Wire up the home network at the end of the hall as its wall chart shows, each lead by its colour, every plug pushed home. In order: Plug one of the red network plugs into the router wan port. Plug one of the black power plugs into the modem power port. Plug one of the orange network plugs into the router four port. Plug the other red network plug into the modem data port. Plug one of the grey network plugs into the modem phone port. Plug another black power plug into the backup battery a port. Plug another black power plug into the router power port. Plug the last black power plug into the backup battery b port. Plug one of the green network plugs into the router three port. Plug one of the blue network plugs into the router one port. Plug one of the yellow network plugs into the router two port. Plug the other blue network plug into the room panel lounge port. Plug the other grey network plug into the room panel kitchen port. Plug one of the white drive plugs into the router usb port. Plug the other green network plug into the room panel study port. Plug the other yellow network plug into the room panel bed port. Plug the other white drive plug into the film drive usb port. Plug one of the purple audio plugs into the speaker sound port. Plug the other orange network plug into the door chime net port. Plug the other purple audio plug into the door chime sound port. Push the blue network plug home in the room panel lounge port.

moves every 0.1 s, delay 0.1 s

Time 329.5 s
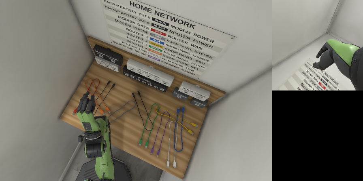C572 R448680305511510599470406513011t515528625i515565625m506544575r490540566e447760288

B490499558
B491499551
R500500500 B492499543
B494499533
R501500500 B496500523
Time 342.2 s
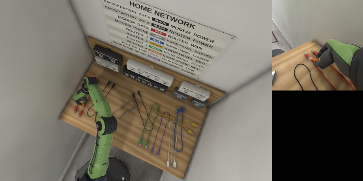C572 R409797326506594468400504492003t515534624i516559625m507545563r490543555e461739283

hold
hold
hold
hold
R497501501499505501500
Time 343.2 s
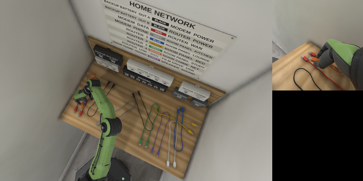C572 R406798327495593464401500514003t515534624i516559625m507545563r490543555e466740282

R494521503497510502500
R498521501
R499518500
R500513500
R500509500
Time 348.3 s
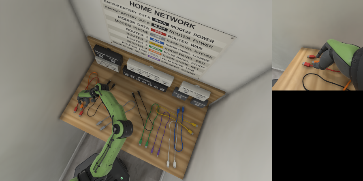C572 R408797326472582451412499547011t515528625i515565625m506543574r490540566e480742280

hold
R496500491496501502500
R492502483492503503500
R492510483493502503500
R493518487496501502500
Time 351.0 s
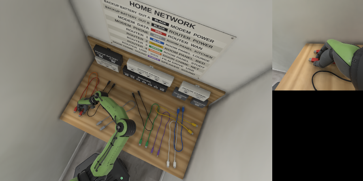C572 R403811316469576443412500548003t515534625i516560626m506543574r490540565e484749282

Rt503529487i505473487m500500497r500500497
Ri506472486m500500497r500500497
Rm500500497r500500497
Rm500500497r500500497
Rm500500497r500501497
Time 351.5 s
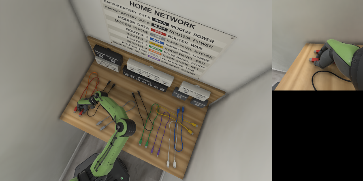C572 R403811316469576443412500548001t515535624i516560625m506544570r490541561e484749282

hold
Rt504528488i506472487m500500497r500501497
R501496500
R501489501m500500497r500501498
R502480503t503524491i505476490
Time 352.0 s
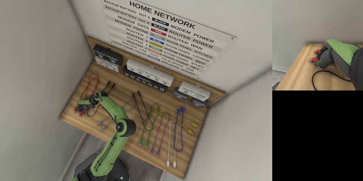C572 R404811316469576443412500548002t515535624i516560625m506544565r490542557e484749282

R503474506501501501500t502515495i503484495m500501498r500501499
R501473508503504507500t501513496i502487496
R497478510506508515500
R498487510505510522500t502513496
R501496508502509526500
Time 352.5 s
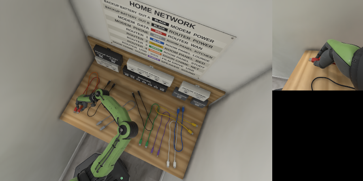C572 R403798320454573450417484554003t515534624i515560626m506545563r490543555e493755278

R503504506500506525500t502514495i503486495
R504508505499504522500i502486495
R503506502499502515500
R501503500
hold
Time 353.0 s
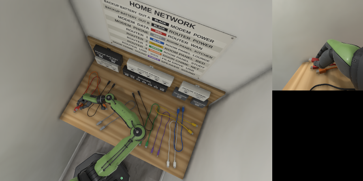C572 R403799323427551455433458561003t515534624i516560625m506545563r490543555e502779277

hold
hold
hold
R500499500
R500497500e500497500
R500492500e500493500
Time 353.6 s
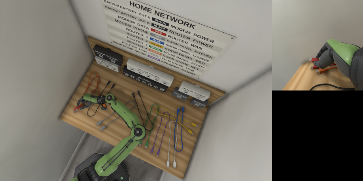C572 R403799323427551455433457561003t515534624i516560625m506545563r490543555e502779277

R500487500e500488500
R500483500e500484500
R500478499e500480500
R500476499e500478500
R500477499e500478500
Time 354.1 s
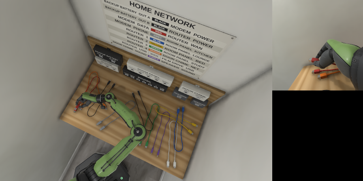C572 R403791323427551455433457561003t515534624i516560625m506545563r490543555e502773277

R500478500e500479500
R500480500e500481500
R500482500e500482500
R500481500e500481500
R500480499e500481500
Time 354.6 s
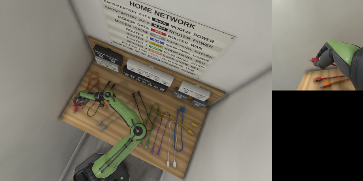C572 R403780323427551455433457561003t515534624i516560625m506545563r490543555e502762277

R500480499e500481500
R500481499e500481500
R500480500e500480500
R500480500e500481500
R500482500e500482500
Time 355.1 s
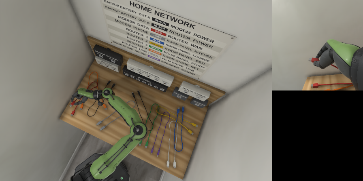C572 R403768323427551455433457561003t515534624i516560625m506545563r490543555e502749277

R500480499e500481500
R500480499e500481500
R500481499e500481500
R500481500e500480500
R500479500e500479500
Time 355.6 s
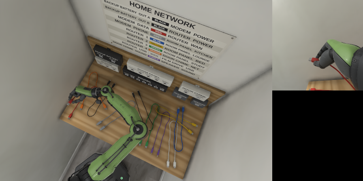C572 R403759323427551455433457560003t516534624i516560625m506545563r490543555e502741277

R500479499t501513496e500480500
R500478499e500480500
R500480500e500481500
R500482500e500482500
R500482500e500482500
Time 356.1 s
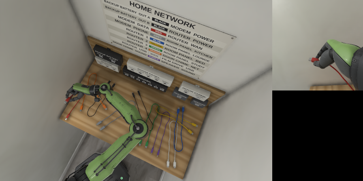C572 R403748323427551455433457560003t516534624i516560625m506545563r490543555e502730277

R500481499e500482500
R499482499e500482500
R499484499e500483500
R500488500e500486500
R500493500e500491500
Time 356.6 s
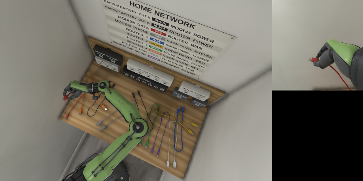C572 R403739323427551455433457561003t516534624i516560625m506545563r490543555e502721277

hold
hold
hold
hold
hold
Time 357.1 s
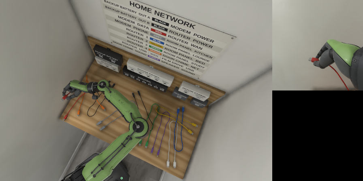C572 R403737323427551455433457561003t516534624i516560625m506545563r490543555e502718277

B500500508
B500500521
B500500531
B500500528
R499500499
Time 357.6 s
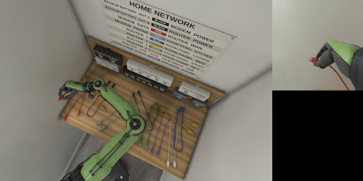C572 R396737322429551451430457557003t516534624i516560625m506545563r490543555e497718281

R501499499
hold
hold
R499500500
hold
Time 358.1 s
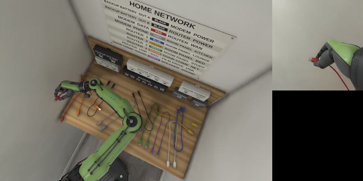C572 R393737321430551449429457555003t516534624i516560625m506545563r490543555e495718283

hold
hold
R496510504499504500500
R491521508498509499500
R489531511498514498500
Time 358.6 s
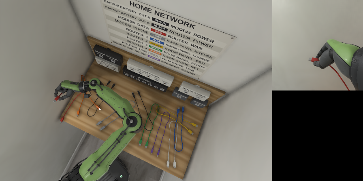C572 R392740323428550452431458559003t516534624i516560625m506545563r490543555e495720283

R490535513498517498500t501515495i503484494
R493534513497517498500t501518494i503482493
R496531513497517497500t502521492i504479491
R499528513497516496500t502523491i504477490
R501527513498516496500t503526489i505474488
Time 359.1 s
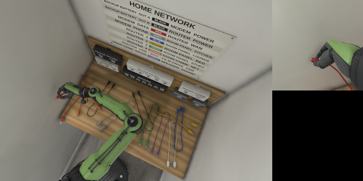C572 R388757330419552472450464579003t515534624i517559625m506545563r490543555e496728283

R504527513498517497500t503524491i502476489
R507526514497517497500t503515495i499483493m500500499
R510525515497518496500t504513496i502487495
R512523515497518496500
R514522515497519497500
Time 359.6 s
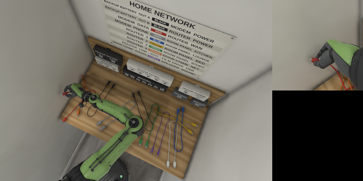C572 R391770338417555493472470591003t515534624i516559625m506545562r490543555e497735281

R517521515497519497500t501514496m500500501
R520520515497519497500
R523519516497520497500
R525518515497521497500
R527517514497520497500
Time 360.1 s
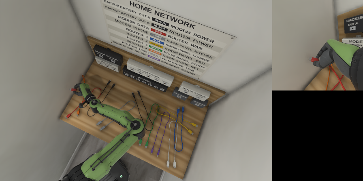C572 R400782347422560518504476597003t516534625i516559625m506545563r490543555e498742278

R526513513497518498500t500516495i502486495
R524510511498517499500t500514495i502487495
R523509509498516499500
R525509509498517499500
R535511511498523499500
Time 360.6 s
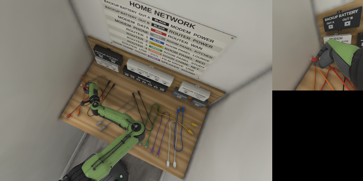C572 R414789354434564539535481592003t516534624i516559625m506545563r490543555e499747276

R545512513498529500500
R550511512498532501500t500515495i502485495
R551509509498532502500t501518494i503483494
R551506506499532502500t501521492i504480492
R550504504500533503500t501524491i504477490
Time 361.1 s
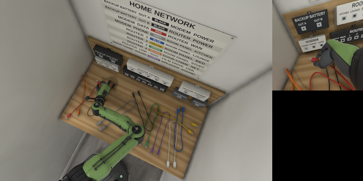C572 R441795362463565566579485559003t516534624i516559625m506545563r490543555e498757273

R548503500501533504500t502526489i504474488
R545502497501532505500t503529488i502472486
R543501494502533505500t506528488
R541500492503533505500
R537500489503533505500
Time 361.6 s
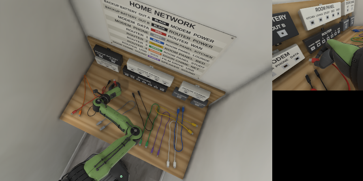C572 R464797361497563578599492510002t513535624i516559625m506545563r490543555e494764273

R533499488503532505500
R528499494500528504500
R523499502495523504500
R516499510490515504500t505526490i505475489
R510499514488507504500t504518494i503483494m500500499
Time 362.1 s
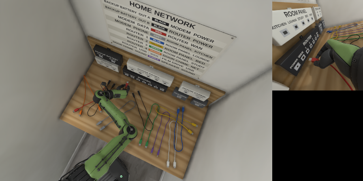C572 R481797358532564570591500459002t515534624i516559625m506545563r490543555e485770277

R507499514490502504500t503513496i502487496
R506500512494500503500t502516495i503484494
R503500507t500513496i502486495
hold
R500499500500500500500m500500501
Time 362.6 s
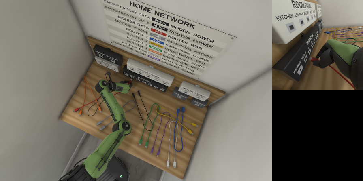C572 R485797364532576557588498453003t517534625i516560625m506545562r490543555e477770282

hold
hold
R502499504493497500500
R504498507488495501500
R503498506491496501500
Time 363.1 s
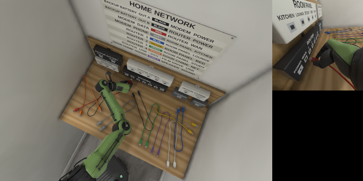C572 R486797365530579553589496455003t517534625i516560625m506545563r490543555e476769284

hold
hold
hold
R500499500
R501498501498499500500
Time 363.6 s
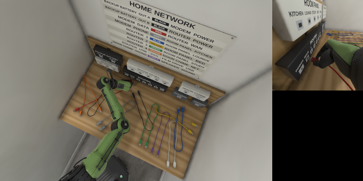C572 R486797366529582549590494458003t517534625i516560625m506545563r490543555e475768285

R502497501497498499500
R502498502498498500500
R502499504
R502500505500500501500t499514496
R502500504
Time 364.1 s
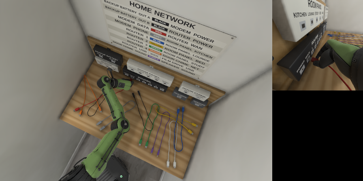C572 R487796367527584548591493460003t517534625i516560625m506545563r490543555e475767286

hold
hold
Rt501517494i502483493
R501500501500500500500t502520493i503481492
Rt502523491i504478490
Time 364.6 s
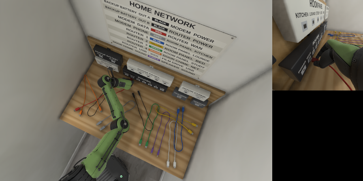C572 R488796368527584548591493460003t515534625i516559625m506545563r490543555e474767286

Rt503525490i505476489
R500500501t503526489i504474488
Rt503528488i503471486
Rt503526489i505474488
Rt504528487i505472486
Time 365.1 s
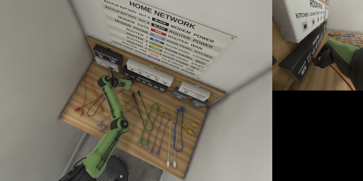C572 R488796368527584548591494460002t515535624i516559625m506545563r490543555e474767286

Rt505535483i507466481
R501502504500500501500t505536482i507464480
R501502506501499501500
R501502507501499501500t506536481
R501502507501499501500
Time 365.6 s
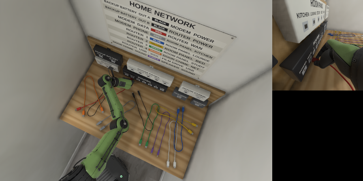C572 R488796369526584548592495460002t515536624i516560625m506545563r490543555e474767286

hold
hold
hold
R500502506500499501500
R500503508500499502500
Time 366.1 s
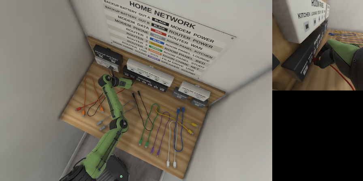C572 R488796369525584549592496460001t515536624i516560625m506545563r490543555e473767287

R500503509501499502500t506534483i508463479
R501503510t506535482
R501504510501498501500
hold
hold
